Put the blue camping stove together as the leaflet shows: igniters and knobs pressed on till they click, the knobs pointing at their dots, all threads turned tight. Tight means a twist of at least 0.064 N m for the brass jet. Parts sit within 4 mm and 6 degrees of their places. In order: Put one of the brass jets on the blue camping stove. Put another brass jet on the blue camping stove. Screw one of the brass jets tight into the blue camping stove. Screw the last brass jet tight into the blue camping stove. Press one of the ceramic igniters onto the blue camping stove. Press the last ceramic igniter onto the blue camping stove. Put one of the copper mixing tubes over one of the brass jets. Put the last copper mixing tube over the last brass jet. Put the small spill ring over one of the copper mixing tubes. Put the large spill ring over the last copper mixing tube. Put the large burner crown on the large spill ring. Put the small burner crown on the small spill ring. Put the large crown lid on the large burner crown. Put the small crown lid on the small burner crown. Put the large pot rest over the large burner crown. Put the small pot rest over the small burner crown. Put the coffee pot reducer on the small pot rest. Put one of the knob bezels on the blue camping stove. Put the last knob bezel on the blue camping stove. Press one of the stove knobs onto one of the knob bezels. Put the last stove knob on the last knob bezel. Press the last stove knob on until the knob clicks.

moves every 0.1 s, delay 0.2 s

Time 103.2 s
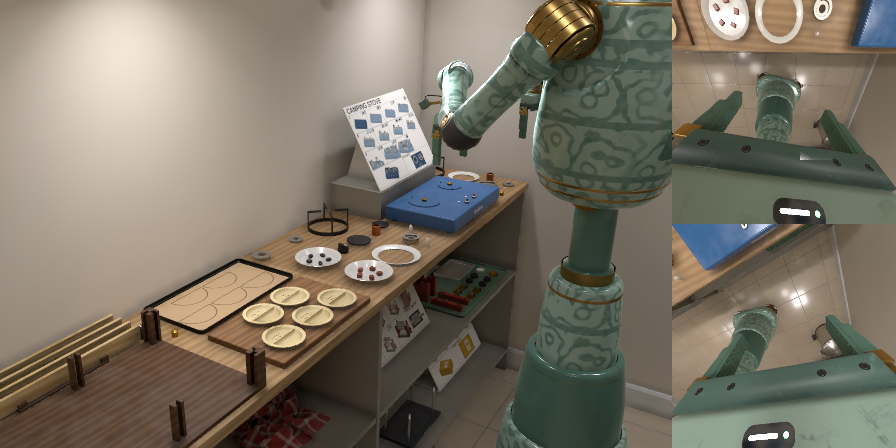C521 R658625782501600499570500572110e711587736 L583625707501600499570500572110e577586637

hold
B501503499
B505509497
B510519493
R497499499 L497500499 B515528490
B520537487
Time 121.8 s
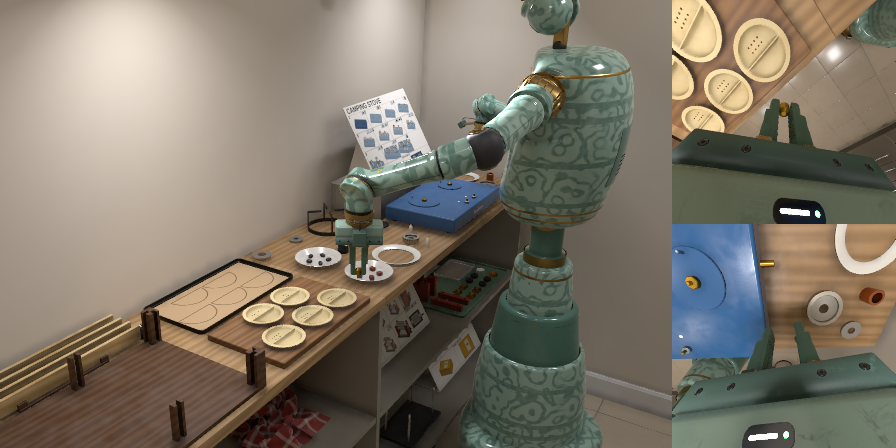C521 R639676867500600500535500594029e707635845 L521674632500600500600500502014e588593623

R525542496500498499500
R511535498
R504525499
R501512500e496506492
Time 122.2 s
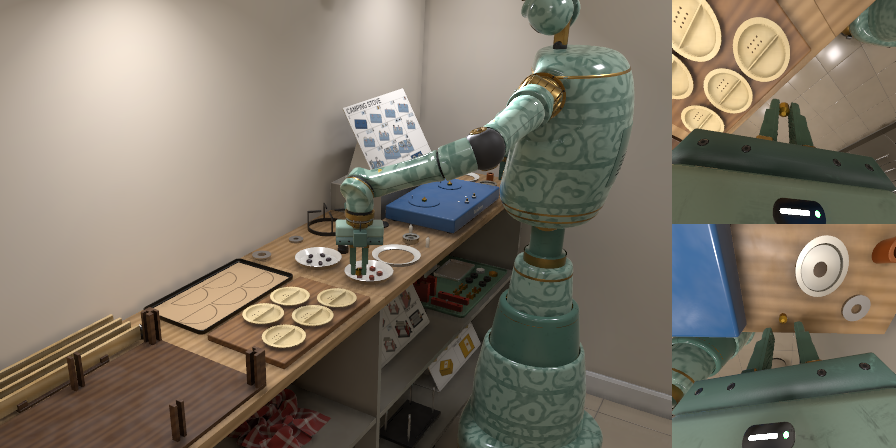C521 R657689865500600500530500595029e719640829 L521674632500600500600500502014e588593623

R500504500
hold
hold
R498506499
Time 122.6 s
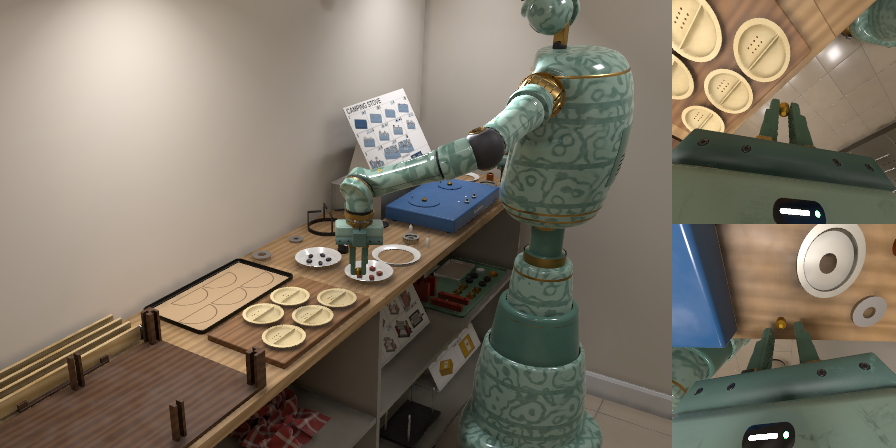C521 R658696864500600500529500596029e718642825 L521674632500600500600500502014e588593623

R497512498
R497514498
R499513498
R500510499
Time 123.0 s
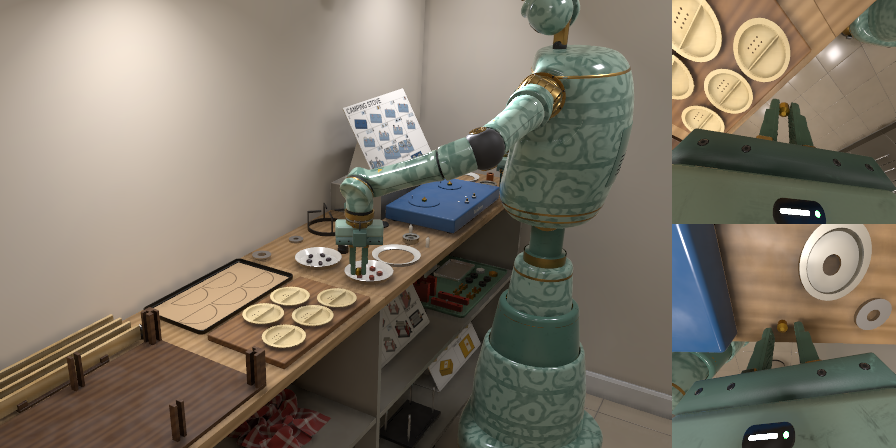C521 R657698864500600500529500596029e717643824 L521674632500600500600500502014e588593623

R501505500
hold
R500501500
R500500500500500500478
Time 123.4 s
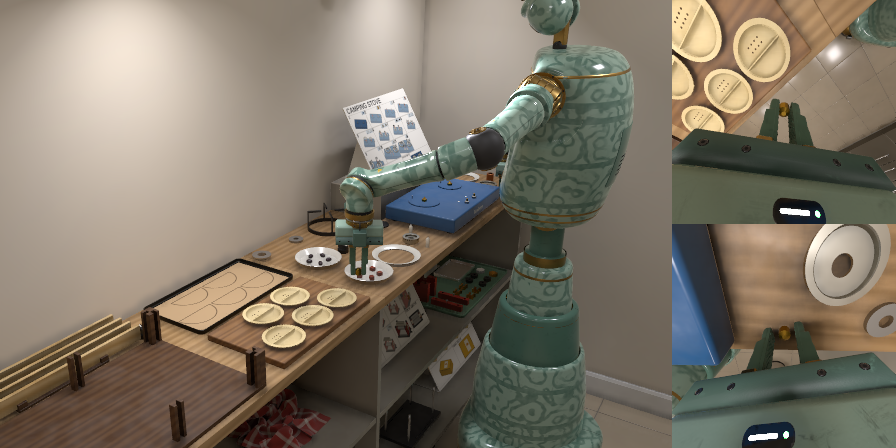C521 R657702864500600500529500596029e716644823 L521674632500600500600500502014e588593623

R500500500
hold
hold
hold
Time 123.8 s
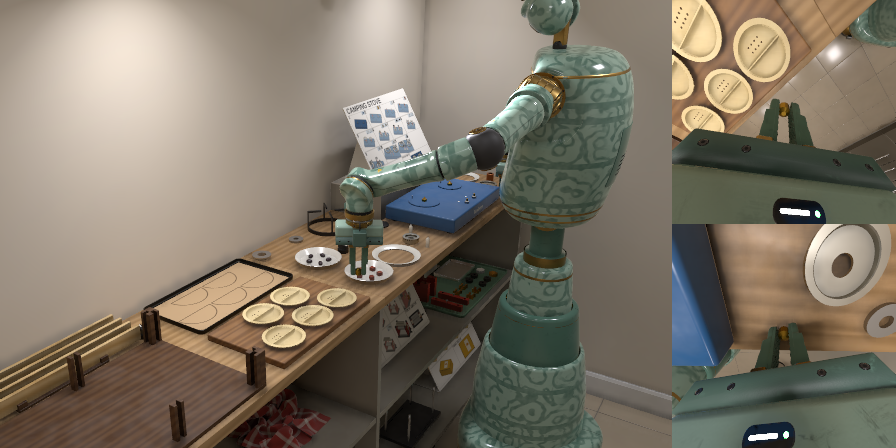C521 R657703864500600500529500596014e716644823 L521674632500600500600500502014e588593623

hold
R500499500 L500499500
Re501504500 Le501501499
Re502508501 Le501502497
Re503511503 L501499500e502504496
Re504511505 Le502505496
Re505512506 Le502506496
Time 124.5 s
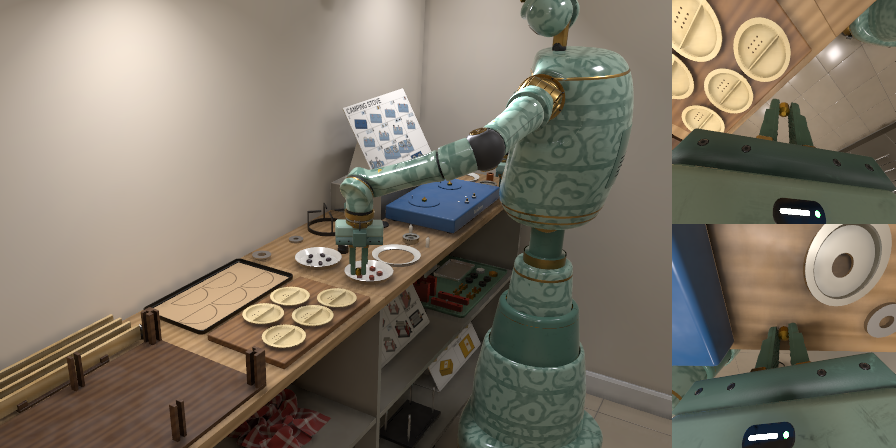C521 R657703864500600500529500596014e717646823 L521674632500600500600500502014e588593623

Re505513507 Le501507497
Re504512508 Le501506497
Re504509507 L500500500e501506498
R501500500e503507506 Le501505499
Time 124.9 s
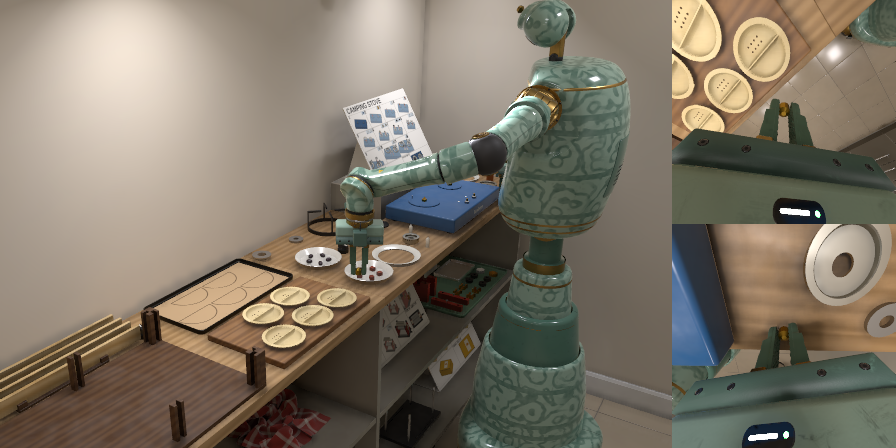C521 R657703864500600500529500596014e718651826 L521674632500600500600500502014e589596621

R501501500e502505504
hold
R500500500
hold
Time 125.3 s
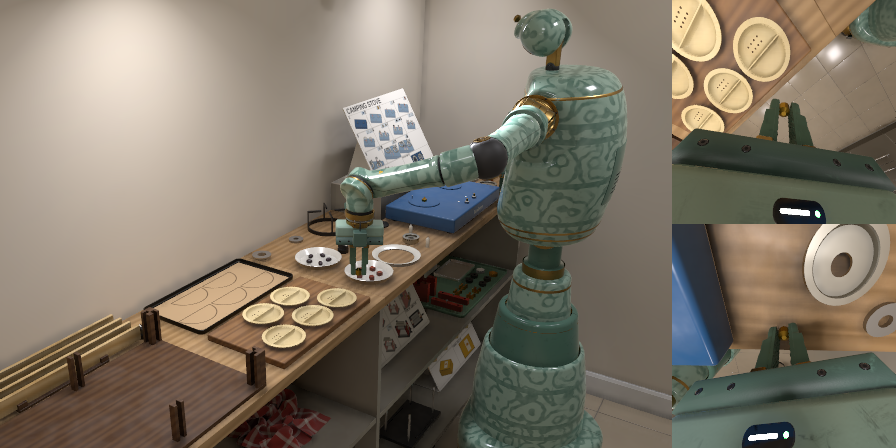C521 R657703864500600500529500596014e720654828 L521674632500600500600500502014e589597621

hold
R500491500 L504500510500497500500
R500480500500498500500 L508500522500493500500
R497467499500491500500 L512500533500489500500
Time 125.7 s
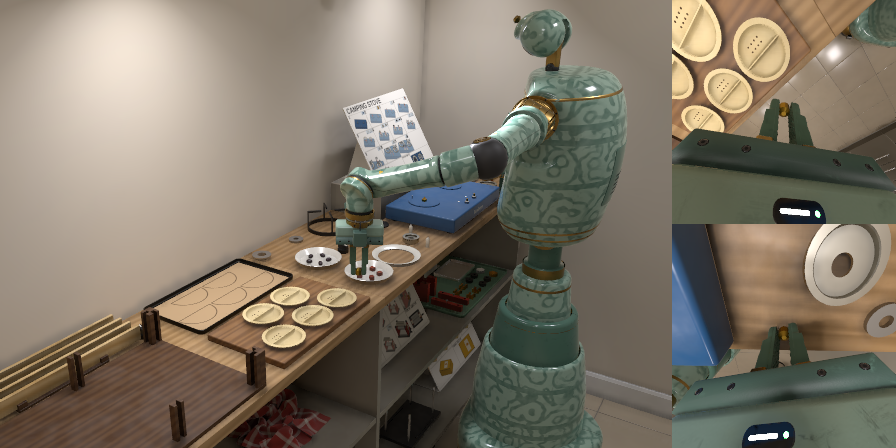C521 R657702864500600500529500596014e720654828 L521674632500600500600500503014e589597621

R493459498500482500500e505476531 L515500541500487500500
R487461497500472500500e499478532 L518500551501484500500
R484469496500464500500e493482529 L521500559501482500500
R482478495500460500500e489488524 L523500564500480499500
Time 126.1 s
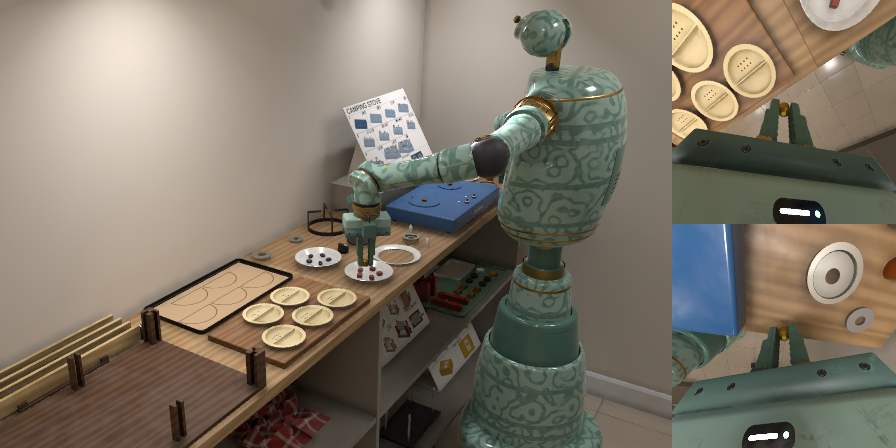C521 R655688863500600501512499599014e722647837 L526674647500600500598500519014e590596620

R482484495499460500500e486494518 L523500564500479499500
R482489495499460500500e484498514 L522500563501479500500
R482491495500459500500e483501511 L523500564501479500500
R482494495501460500500e483504509 L523500564500480499500
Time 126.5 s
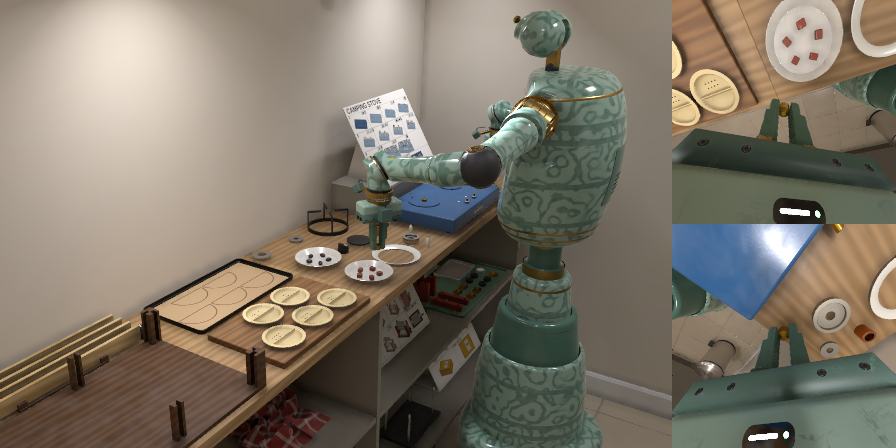C521 R647679861500600500456500590014e718641847 L535674673500600500589501546014e586603623

R481495494500460501500e484498512 L523499565500479499500
R482497495500460500500 L523500564500479500500
R482498495500460500500e484498510 L522500563501479500500
R482499494500460501500e483501507 L523500564501479500500
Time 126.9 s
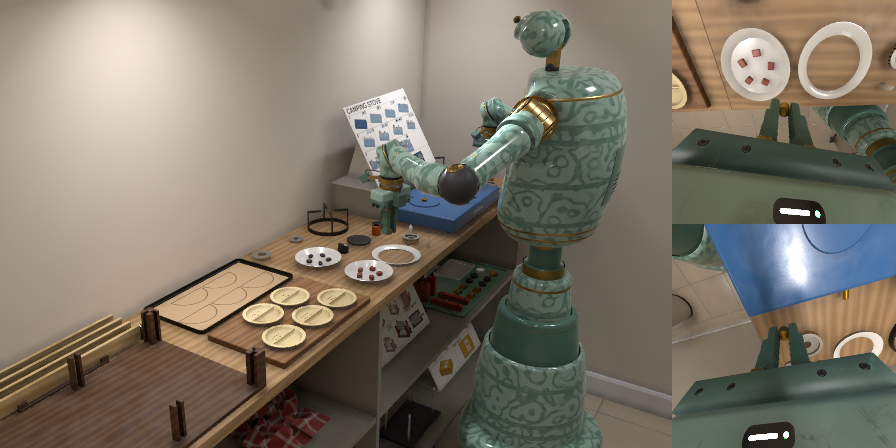C521 R640677859500600500414500551014e710641852 L544674700500600499572501570014e577617634

R482499495500460501500e483503505 L523499564500479500500
R482499495500459500500e483501507 L523500564500479500500
R482500495500459500500 L523500563501479500500
R482500494500459500500e482501505 L523499564501479500500
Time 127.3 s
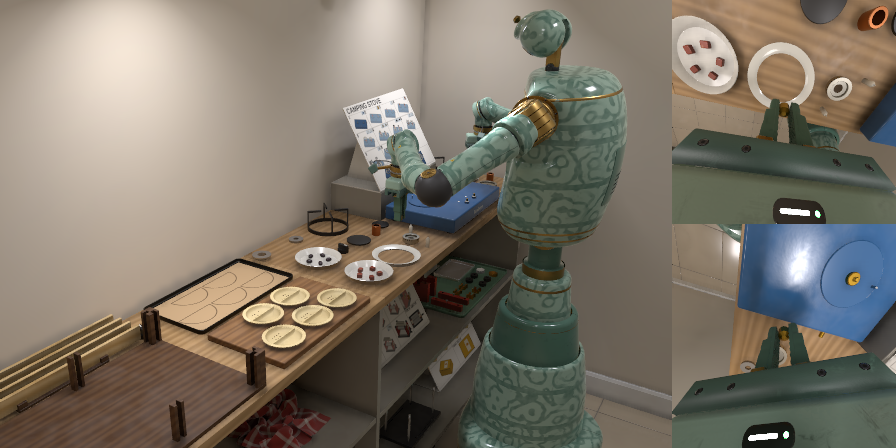C521 R632677856500600500400500495014e703641856 L553674727500600499548501588014e566626654

R483499494500460501500e483503503 L523499563501479500500
R483499495500460501500e483500505 L523500563501479500500
R482500495500460500500e482501504 L523500563501479500500
R482499495500460500500e482499504 L523499564501479500500
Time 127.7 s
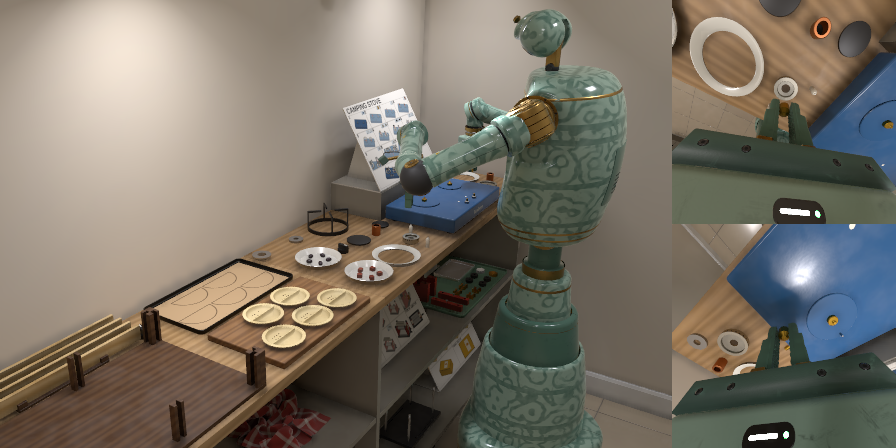C521 R625677854500600500420500440014e695641858 L562674754500600499520501598014e559627680

R483499494500460500500e482501502 L523499563501480500500
R483499494500459501500e482501502 L523500564501479500500
R482499495500460501500e482502501 L522500562501479500500
R482499495500460500500e481500501 L520503556502482500500
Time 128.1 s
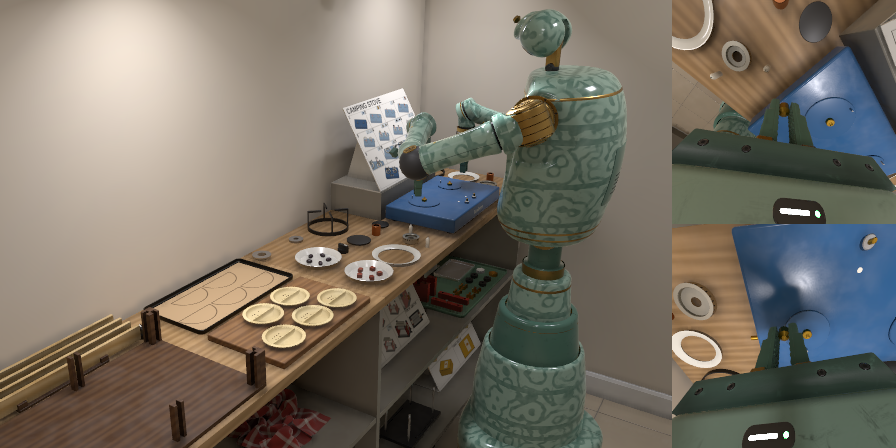C521 R618677852501600500467500406014e687641860 L571674781500600498491502600014e560626707

R483499494500460500500e482499501 L516505547502485500500
R484499494500462500500e484499501 L510511528502490500500
R485500495500466500500 L505515512501495500500
R489503496501475500500 L501512503501498499500
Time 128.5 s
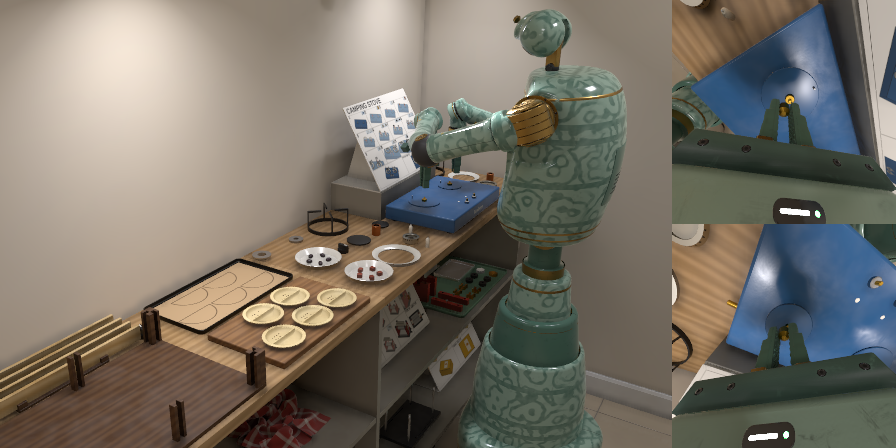C521 R610677850501600500523499403014e679641860 L579675803500600498468502595014e570624730

R493506497501485501500
R498505499500493501500
hold
hold
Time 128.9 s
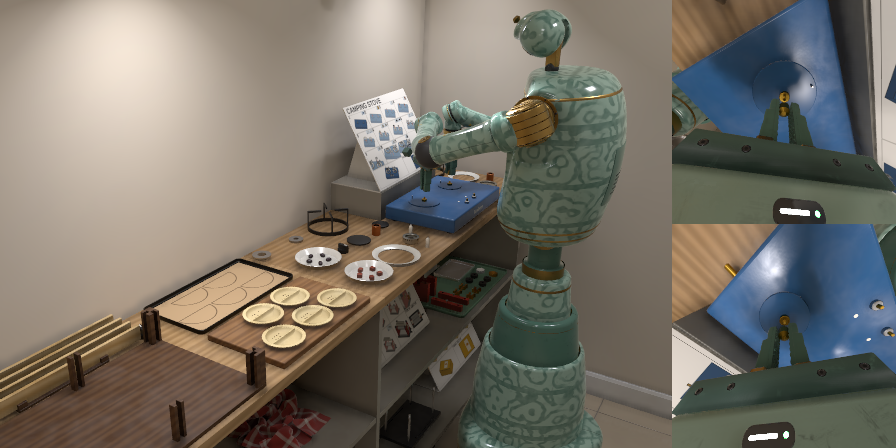C521 R606679849501600500553500415014e674643858 L579679804500600499465501594014e573626733

hold
R501507499500500499500 L499506499
R502513499 L499512500
R501513499 L499513500
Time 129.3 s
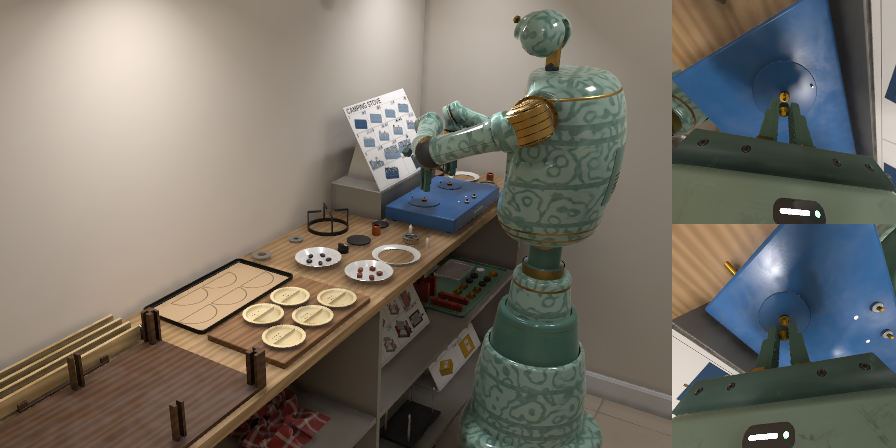C521 R606679849500600500553500415014e675644858 L579679804500600499465501594014e573626733

R501511500 L500511500
R500509500 L500509499
R501508499 L500508499
R500504499
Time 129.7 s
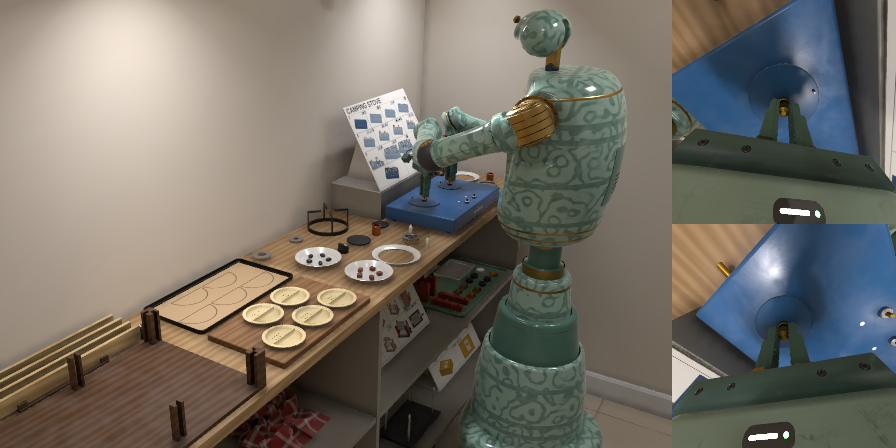C521 R607685849501600500554499416014e675647855 L579685804501600499465501594014e574628733

hold
hold
R500504499500524500500e500502499 L500503500500525500500
R500504499500549500500e501498502 L500503500500550500500
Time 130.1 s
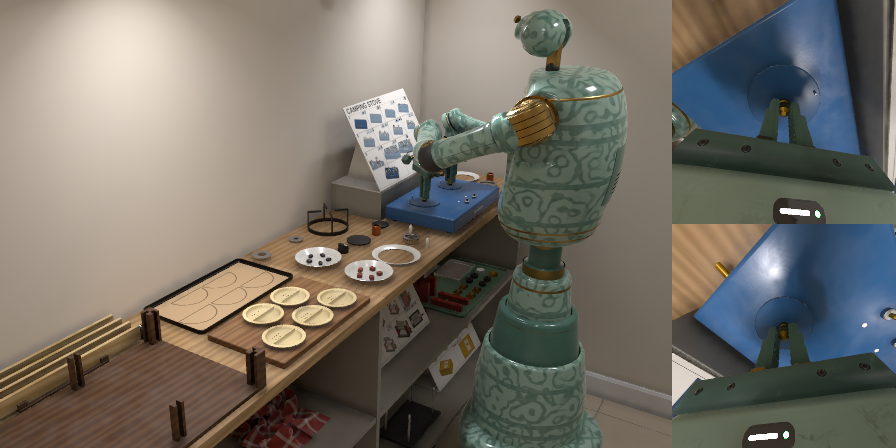C521 R607685849501600500553499415014e675648854 L579686804500600499465501594014e575629733

R500504499500562500500e502495505 L500503500499562500500
R500504499500562500500e502495505 L500503500499562500500
R500504499500562500500e502495505 L500503500499562500500
R500504499500563500500e502495504 L500503499499563500500
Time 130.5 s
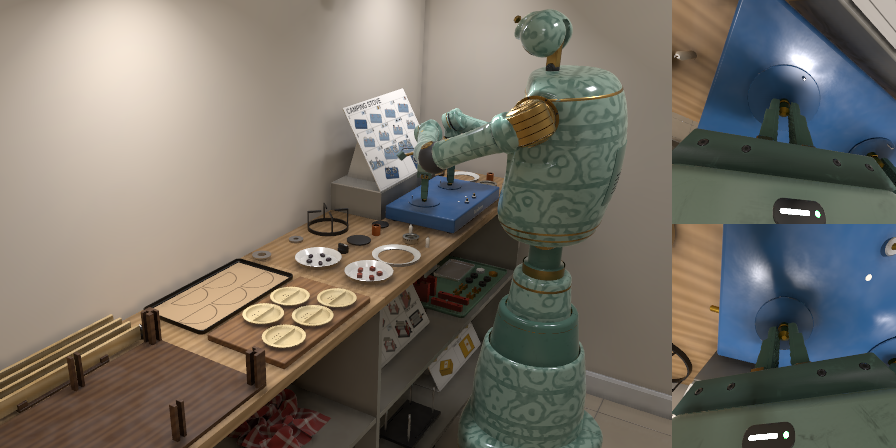C521 R607685848501600500490500400014e676647855 L579686805500600499531501595014e575629733

R500504499500563500500e501495504 L500503499499563500500
R500504499500564500500e501495504 L500503499499564500500
R500504499500562500500e501496504 L499503499499563501500
R500503499500562500500e501496503 L499503499499562501500
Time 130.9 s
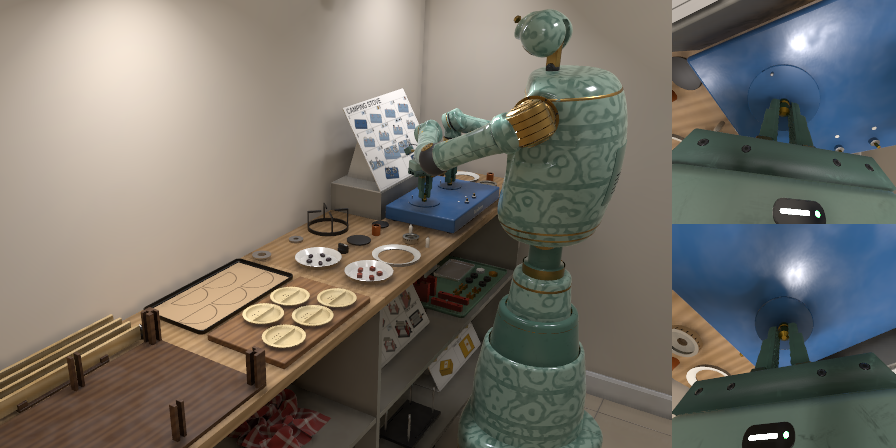C521 R607685848501600500416501446014e676644858 L579686805500600500594500535014e576631732

R500503499500563500500 L499503499499562501500
R500503499500564500500 L499502499500563501500
R500503500500562500500e500496503 L499502499500562501500
R500503500500563500500 L499502499499563501500
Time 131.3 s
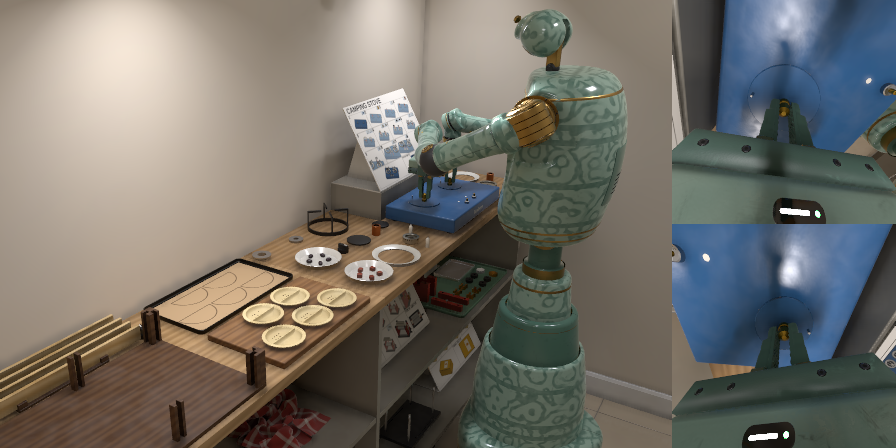C521 R606685848501600501405501532014e676641860 L579686805500600501586500449014e576631732

R500503500500564500500 L498502499500564501500
R500503500500563500500e500497503 L498502499500563500500
R500503499500563500500 L498502500500563501500
R500503499501563500500 L498502500500563501500
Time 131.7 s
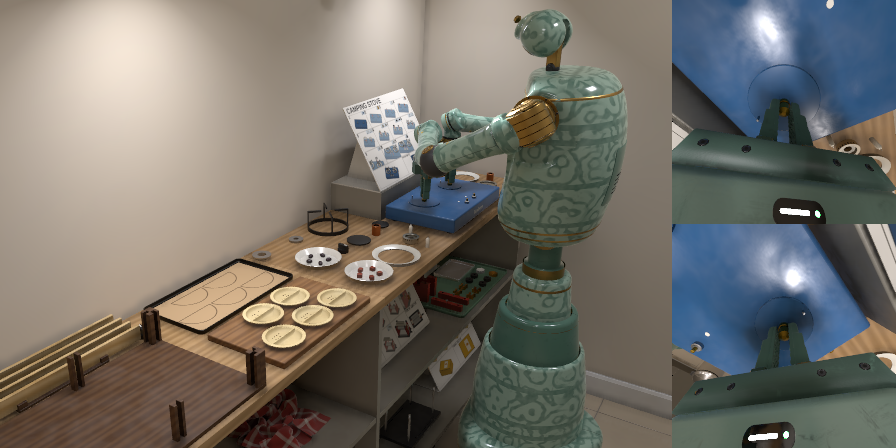C521 R606685849501600500465500594014e676638862 L579686805501600501514501401014e576632732

R500502499500563500500e501496502 L498501500500563500500
R500502499500563501500 L498501500500563500500
R501502499500562500500 L499501500500562501500
R501502499500563500500e500496503 L499501500500563501500
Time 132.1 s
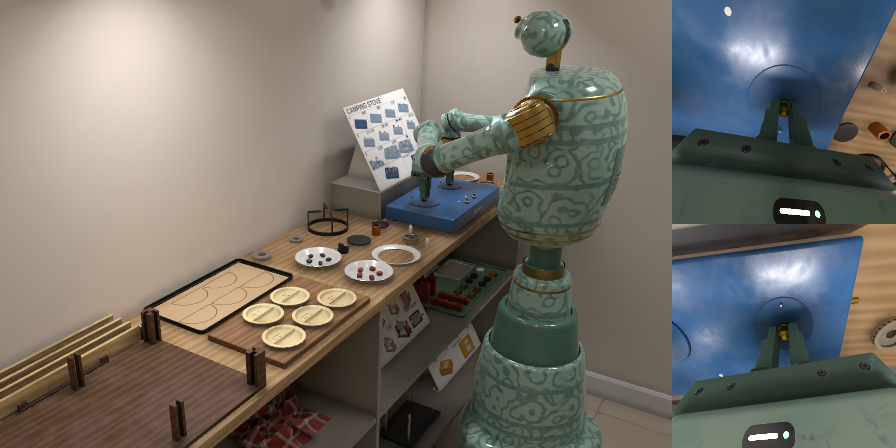C521 R606685849501600501552499586014e675636863 L579686804502600500431501427014e576632732

R501502499500564500500 L499501500500563500500
R500502499500559501500 L499501500500558500500
R500502498500537500500 L499501500500538500500
R500502498500515500500
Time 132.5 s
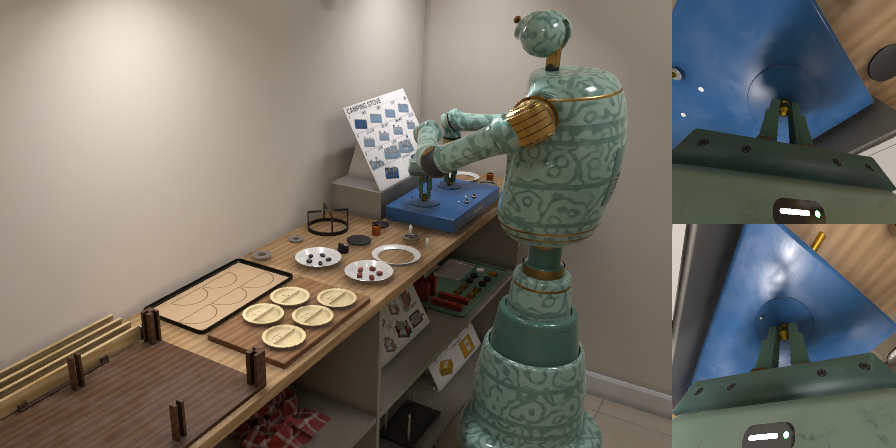C521 R606685849502600501599498513014e675634865 L579686804501600499400501508014e577633732

hold
hold
R500502499499500500511 L500501501500501500511
hold
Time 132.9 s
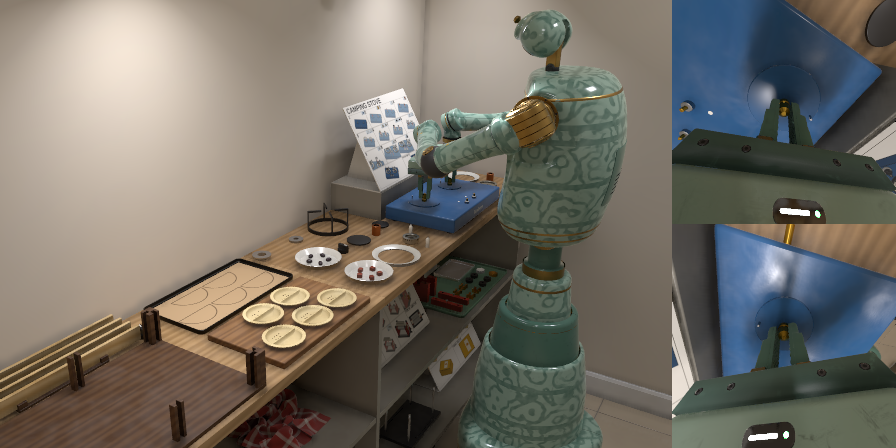C521 R606685849502600501600498490014e675633866 L579686804501600499405502530014e577633732

L500500500
R500499499
R500499499500496500500 L500499499500496501500
R500498499500475500500e500504497 L500499500500475500500
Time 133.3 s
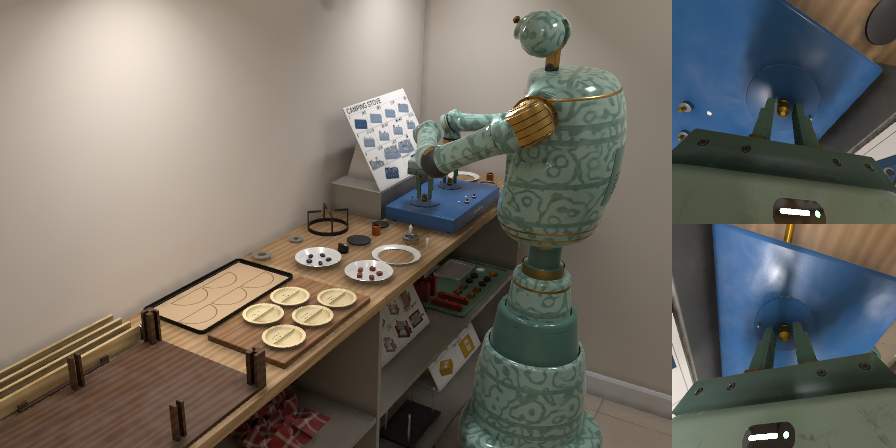C521 R606686849502600500600498491025e675633865 L579686804501600499405502531025e577633733

R500498500500453500500 L500499500500452500500
R501499500500441500500 L501499500500441500500
R501499500500438500500e501506497 L501499499500438500500
R501499500500438500500 L500499500501438500500
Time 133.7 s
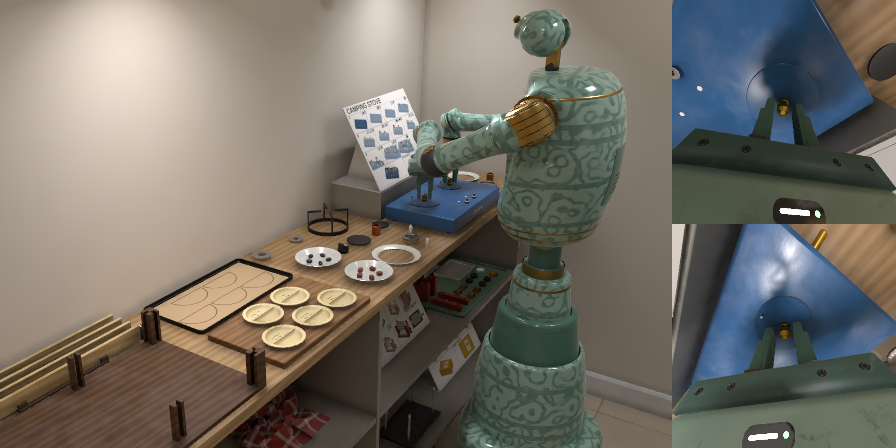C521 R606685849502600500594498535025e675634865 L579686804501600499401501486025e577632733

R500500499500438500500 L500500500500438501500
R500500499500438500500e500506496 L500500500500438501500
R500500500500438500500 L500500500500437500500
R500500500500438500500e500507495 L500499499500437500500
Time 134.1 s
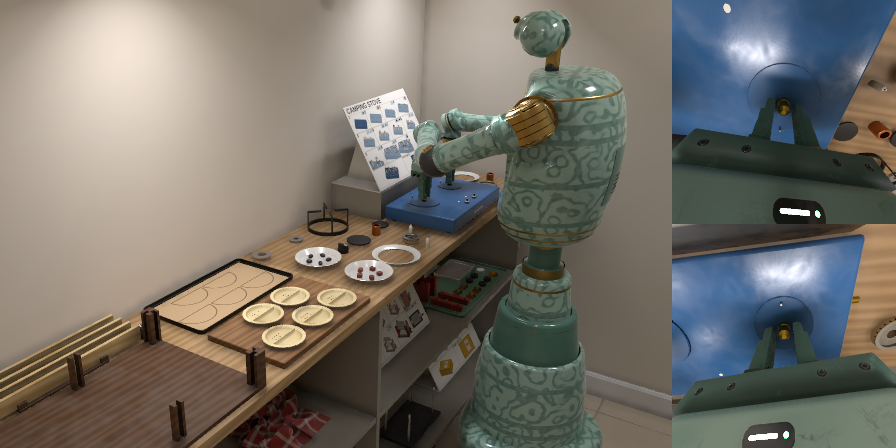C521 R606685848501600500532499595025e676636864 L579686805501600500449500414025e576632732

R500500500500438500500 L500499499500439500500
R501500499500438500500e500507495 L500500500501438500500e501501500
R501499500501438500500 L500500500501437500500
R501500500501438500500e499507495 L501500499500438500500
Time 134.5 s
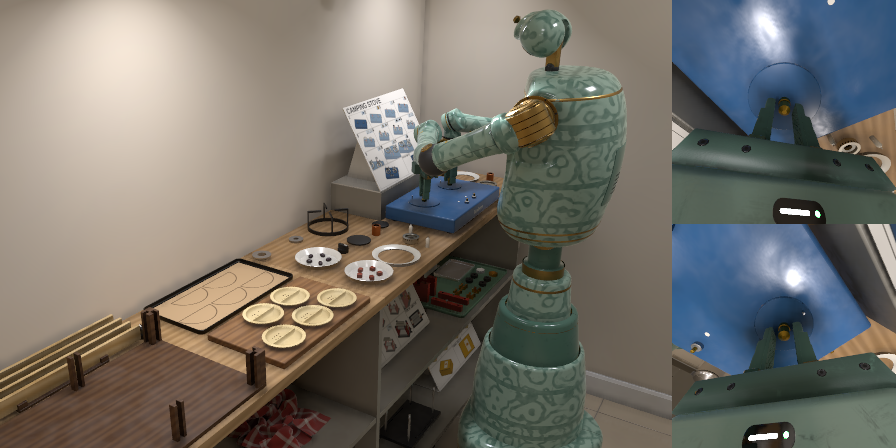C521 R606685849501600500445501584025e676639862 L579686805500600500535500406025e576631732

R500500500500438500500 L500500499500438500500
R500500499500438499500e499508494 L500500500500438500500
R500499500500438500500 L500499500500438499500
R500500499500437500500e499508493 L501499499500437499500
